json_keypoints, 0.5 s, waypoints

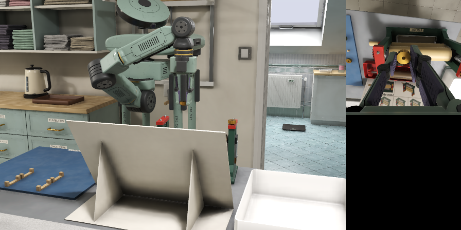R 552 315 1116, 0 -1 -100, -12 99 -1, 25. Base. Camera 1814 730 1358, -92 -33 -22, -34 94 -1
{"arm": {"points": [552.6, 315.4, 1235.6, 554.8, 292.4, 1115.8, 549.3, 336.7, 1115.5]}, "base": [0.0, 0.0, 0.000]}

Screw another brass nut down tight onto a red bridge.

{"arm": {"points": [548.8, 458.8, 1228.1, 565.6, 444.8, 1108.2, 532.1, 472.2, 1108.1]}, "base": [0.0, -0.1, 0.000]}
